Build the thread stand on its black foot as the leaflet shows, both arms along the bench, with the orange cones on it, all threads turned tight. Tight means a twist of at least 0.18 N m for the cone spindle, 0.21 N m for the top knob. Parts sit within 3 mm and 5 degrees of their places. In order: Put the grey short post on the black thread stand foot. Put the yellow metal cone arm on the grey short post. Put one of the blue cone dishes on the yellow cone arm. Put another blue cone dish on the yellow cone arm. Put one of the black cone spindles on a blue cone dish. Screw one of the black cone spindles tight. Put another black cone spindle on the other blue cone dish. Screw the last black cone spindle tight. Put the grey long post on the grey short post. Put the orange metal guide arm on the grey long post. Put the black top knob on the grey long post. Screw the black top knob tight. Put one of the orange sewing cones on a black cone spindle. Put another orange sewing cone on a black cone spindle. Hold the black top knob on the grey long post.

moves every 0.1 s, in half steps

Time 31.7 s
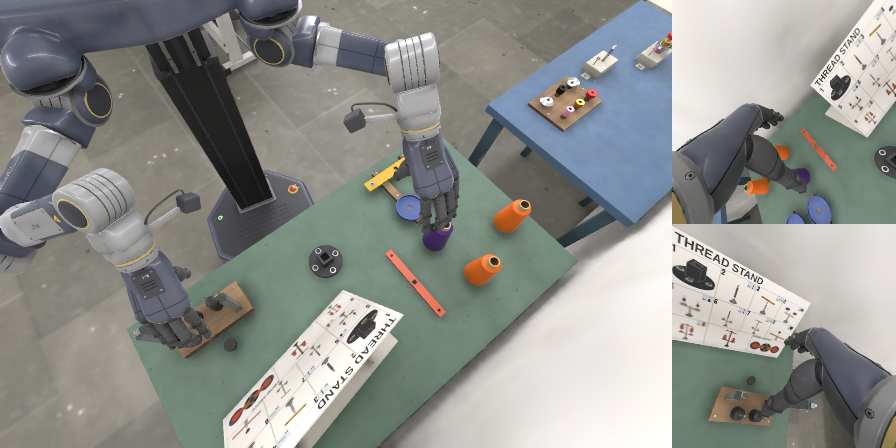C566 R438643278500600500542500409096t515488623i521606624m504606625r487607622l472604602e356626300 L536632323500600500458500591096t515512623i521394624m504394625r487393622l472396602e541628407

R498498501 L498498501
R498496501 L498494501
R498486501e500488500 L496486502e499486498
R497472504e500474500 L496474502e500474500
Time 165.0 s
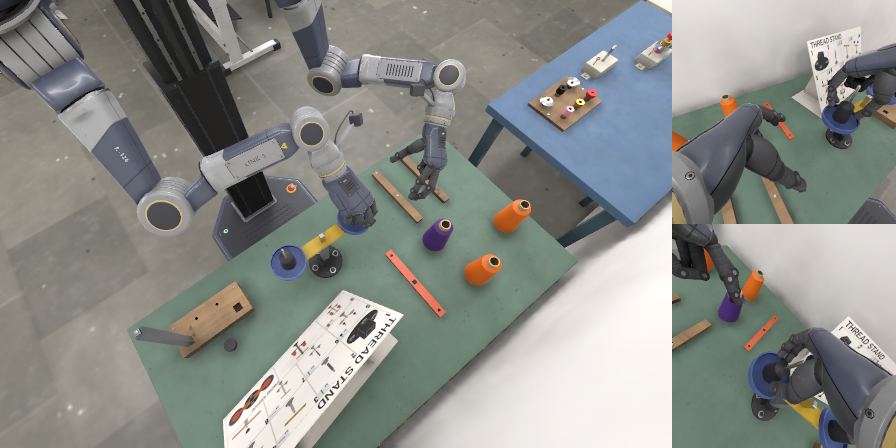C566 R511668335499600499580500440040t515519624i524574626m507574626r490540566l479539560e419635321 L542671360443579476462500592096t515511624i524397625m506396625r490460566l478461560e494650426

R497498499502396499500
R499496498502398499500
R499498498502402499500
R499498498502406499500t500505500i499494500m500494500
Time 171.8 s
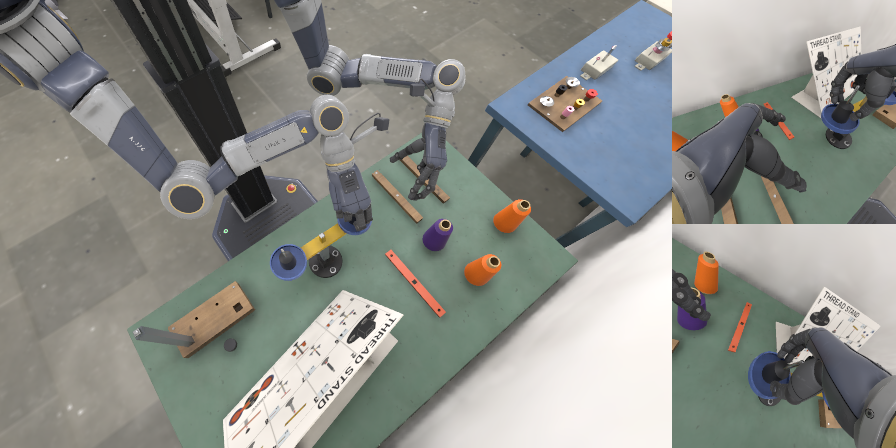C566 R511668335499600500548500412038t515520624i524573625m506573626r490540563l478540556e427636330 L542671360443579476462500592096t515511624i524397625m506396625r490460566l478461560e494650426

R496500502500392500500r500500502e425520455
R496498502502392499500r500500502l501500502
R497498499502392499500r500500502
R499498498502394499500
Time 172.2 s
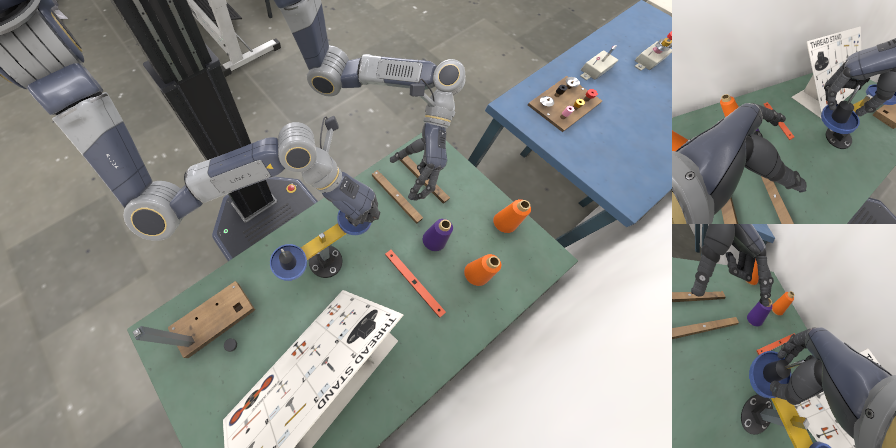C566 R511668335499600499597500477038t515520624i523573625m506573626r490540565l479540558e413638320 L542671360444579476462500592096t515511624i524397625m506396625r490460566l478461560e495650426

R499498498502398499500l500500501e492464448
R499498498501402502500t500505500i500496500m500494499l500499501
R498500496501404502500
R499498498503412501500i500496500m500495500
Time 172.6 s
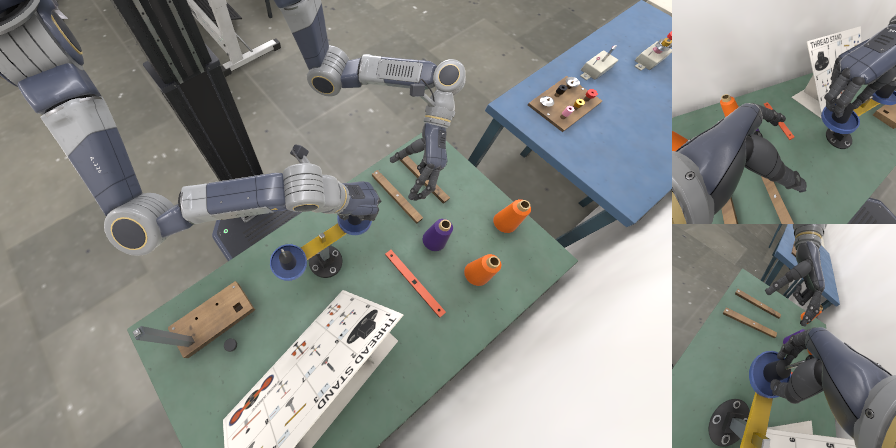C566 R511669335499600498586502551031t515523624i523570625m506569625r490540566l478539559e415629311 L542671360444579476462500592096t515511624i524397625m506396625r490460566l478461560e494650426

R500494500504448498500t500504500i500496500m500501500
R498496501504492498500i500496500
R496500500500542500500t501507499m500496499
R496500500498580501500t502521493i499491497m499488496r500500498l501501498
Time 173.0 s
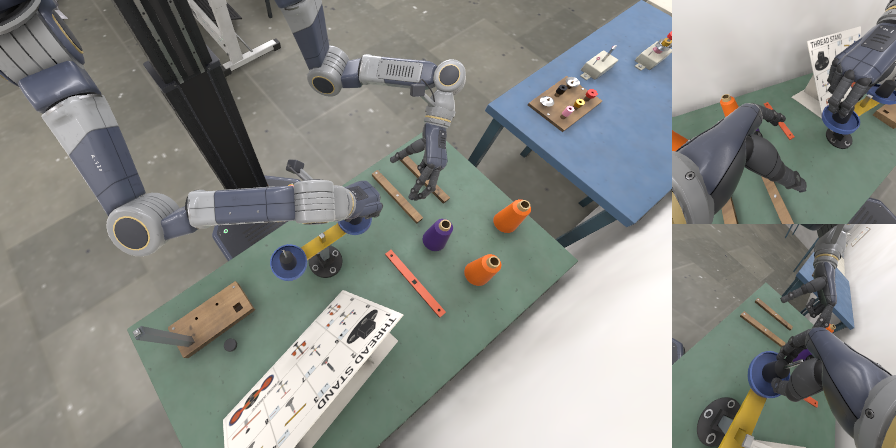C566 R511668335500600499581501558027t515526624i524568626m507569625r490540566l478539559e416628310 L542671360443579476462500592096t515511624i524397625m506396625r490460566l478461560e494650426

R496498502500592500500t504533486i498484494m499482493r500500497
R498496501502594499500t504530488m499485494r500500497l501500497
R500498500499598498500t504528489m500484494r500500497l500500498
R500498500497602499500t504527490i498485496m500485495r500500497l500500498
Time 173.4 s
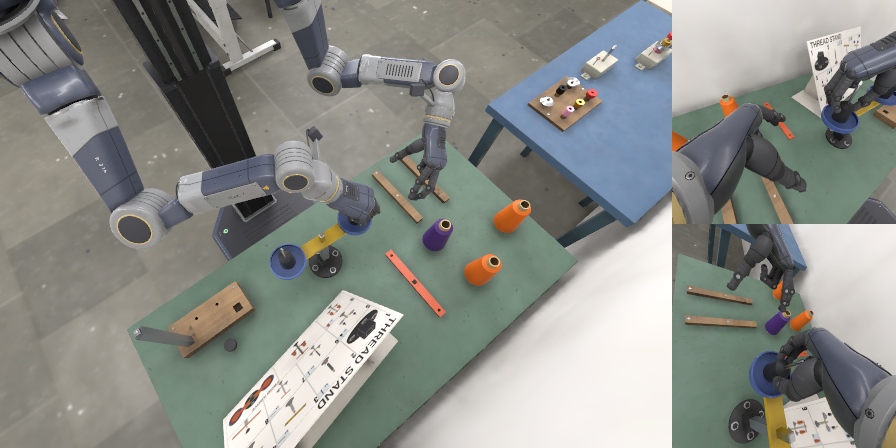C566 R511668335499600500600501499023t514529624i524567625m506567625r490540563l479539557e412637318 L542671360444579477462500592096t515511624i524397625m506396625r490460566l478461560e494650426

R498498501498604501500t504523492i498488497m500487496r500500497l500500498e544508539
R498500501500608500500t504520494i498490498m499488496r500500497l501501498
R499498498498610501500t504515496i498492498m499490497r500501497l501501498
R498498501498610501500t503512497i499494498m500492497r500501497l500501498e585472547
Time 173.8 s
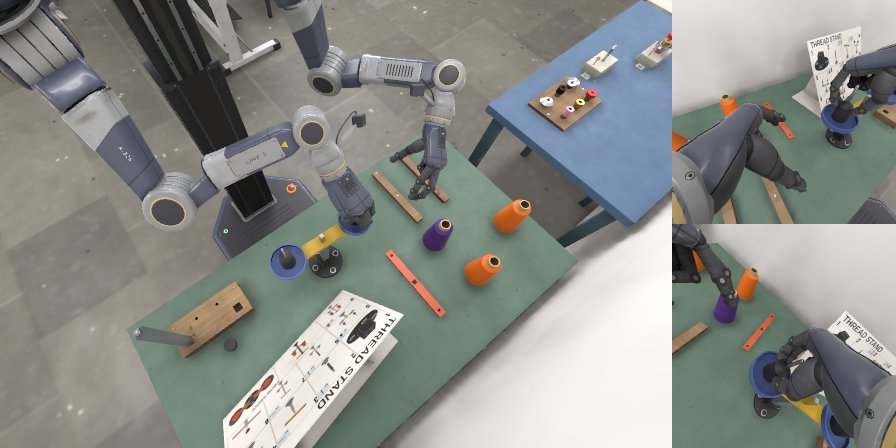C566 R511668335500600501561501421024t515528624i524567625m506566625r490540559l479540554e424637327 L542671360444579477462500592096t515511624i524397625m506396625r490460566l478461560e495650426

R498498501498610501500t502510497i499495498m500495498l500500498
R498498501498610501500t501509498i499495499r500501498l500501498
R496498502498608501500t501505499i499497499m500497499r500501500l500500499
R496498502498604501500t500501500i500499500m500499500r500500501l500500501
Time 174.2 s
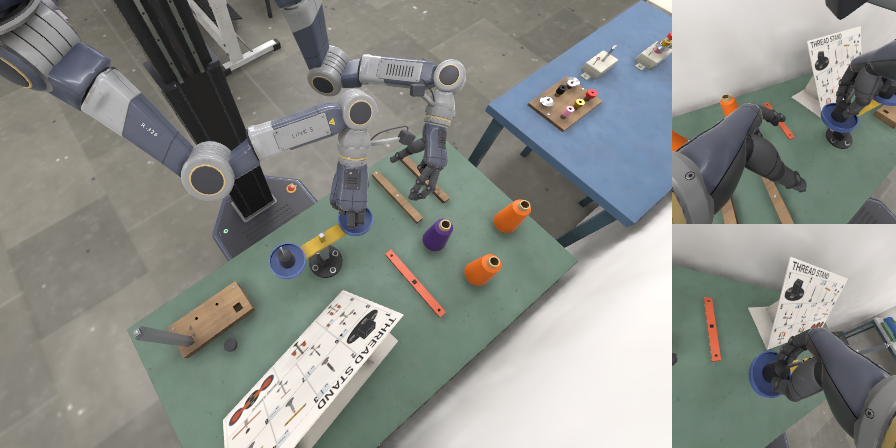C566 R512668335500600500481500402025t515527624i524567625m506566625r490541557l479541551e442628340 L542671360444579477462500592096t515511624i524397625m506396625r490460566l478461560e494650426

R495498503500586500500t500499500i500501500m500501500
R493498504500546500500t500498500i500503500m500503500
Rt501497500i500504500m500504500
Rt501494500i500506500m500506500r500499502l500500501
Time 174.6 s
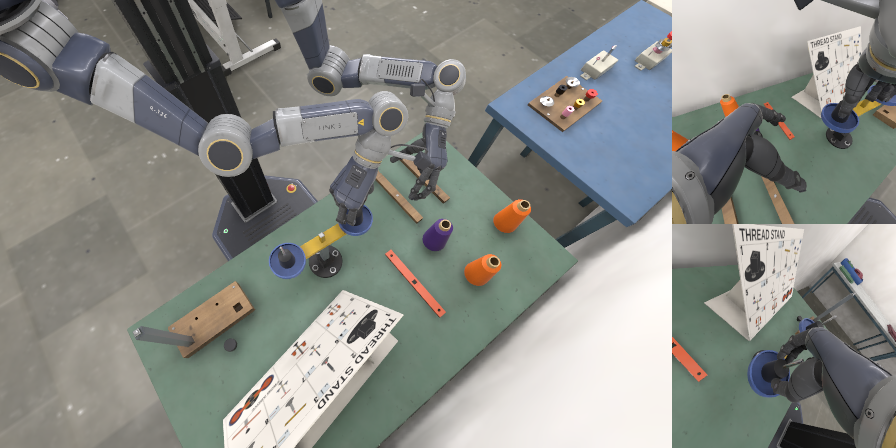C566 R511668335500600500444499417029t515524624i524569625m506568625r490541558l478541553e450621347 L542671360444579476462500592096t515511624i524397625m506396625r490460566l478461560e494650426

Rt500495500l500500502
Rt500497500i500502500l501497503
R500500500r500501504l501498503
R501500497r500500505l501499503
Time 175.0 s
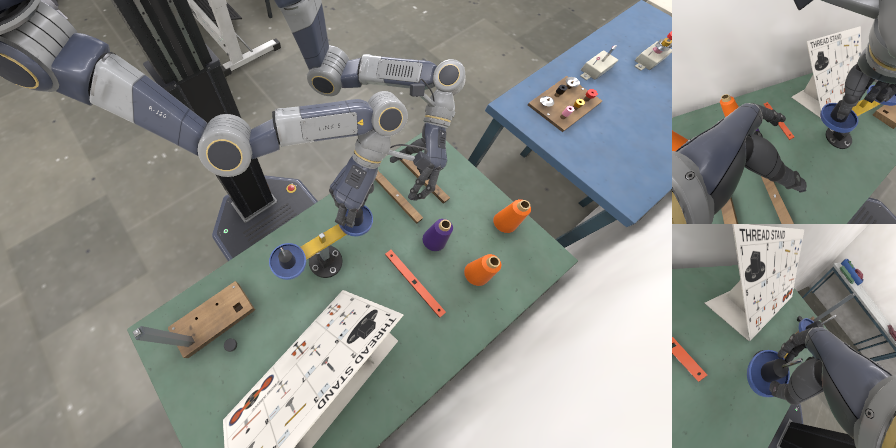C566 R511668335500600500444499417039t515519624i524574625m506574625r490540561l479539556e450621347 L542671360444579476462500592096t515511624i524397625m506396625r490460566l478461560e494650426

R500500496502468499500l500500502
R498498496502426499500l500500502e451546452
R495498498499402498500r500500502
R496500500499394498500l500500501
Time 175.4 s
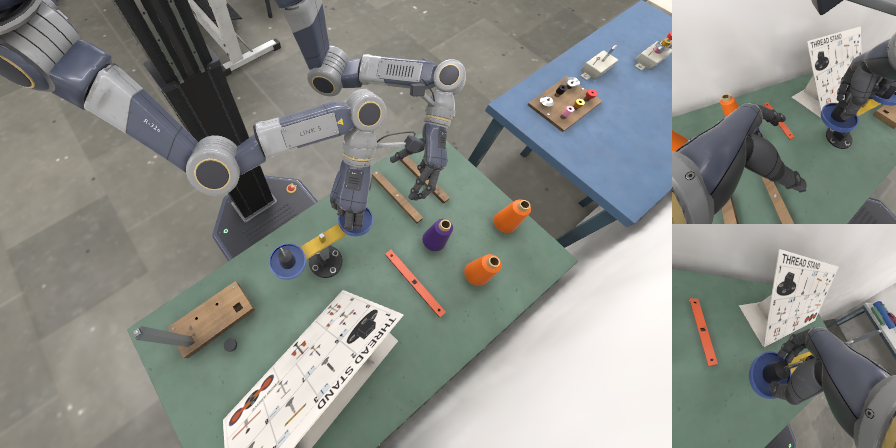C566 R512668334500600500489500401040t515519624i524574625m506574625r491540565l479539558e440629338 L542671360443579476462500592096t515511624i524397625m506396625r490460566l478461560e494650426

R496500502500392500500l500500501
R496498502500392500500e419532444
R498498501500392500500
R498500501500392500500
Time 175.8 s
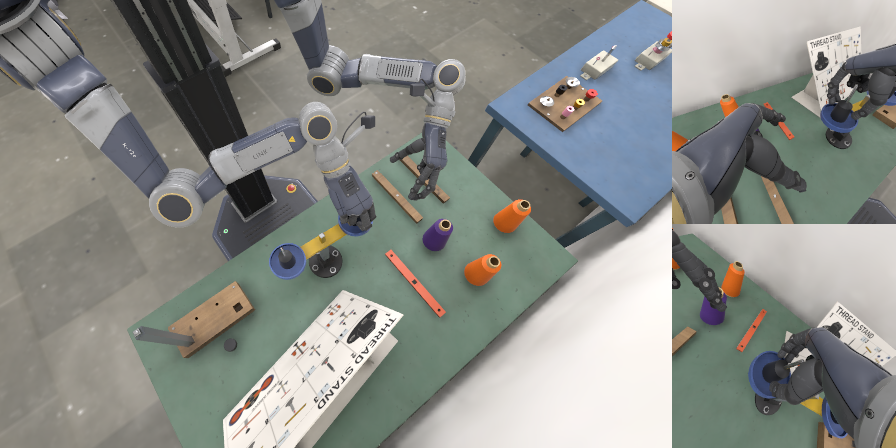C566 R512668334500600500566500425040t515519624i524574625m506574625r491540566l479539559e422637326 L542671360443579476462500592096t515511624i524397625m506396625r490460566l478461560e494650426

R498500501500394500500e437506455
R497498499500396500500
R497496499502398499500
R499498498502400499500
